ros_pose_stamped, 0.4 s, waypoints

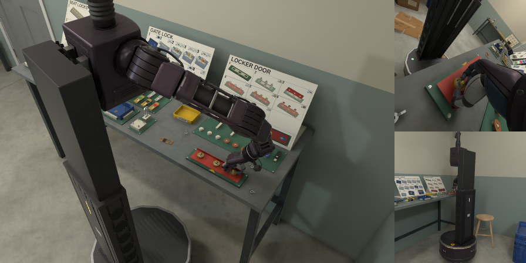R 338 -271 819, -1 0 -100, -53 85 0, 15, tips 14 20 91, 14 58 92, 6 36 62, -9 34 55, -18 33 50. Base. Camera -312 -772 1803, 49 54 -68, 74 -67 0
pose: {position: {x: 0.3382, y: -0.2708, z: 0.8191}, orientation: {x: 0.274, y: -0.962, z: 0.000, w: 0.004}}
gripper: {position: 0.0146}
thumb: {thumb_x: 0.0138, thumb_y: 0.0197, thumb_z: 0.0907}
index: {index_x: 0.0141, index_y: 0.0576, index_z: 0.0917}
middle: {middle_x: 0.0056, middle_y: 0.0362, middle_z: 0.0619}
ring: {ring_x: -0.0087, ring_y: 0.0337, ring_z: 0.0554}
little: {little_x: -0.0182, little_y: 0.0331, little_z: 0.0496}
base: {forward: 0.0000, left: 0.0000, turn_left: 0.000}

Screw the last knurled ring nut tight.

pose: {position: {x: 0.3379, y: -0.2709, z: 0.8188}, orientation: {x: 0.124, y: -0.992, z: 0.002, w: 0.002}}
gripper: {position: 0.0000}
thumb: {thumb_x: 0.0167, thumb_y: 0.0424, thumb_z: 0.0804}
index: {index_x: 0.0183, index_y: 0.0364, index_z: 0.0791}
middle: {middle_x: 0.0056, middle_y: 0.0362, middle_z: 0.0573}
ring: {ring_x: -0.0087, ring_y: 0.0336, ring_z: 0.0521}
little: {little_x: -0.0168, little_y: 0.0331, little_z: 0.0467}
base: {forward: 0.0000, left: -0.0004, turn_left: 0.000}
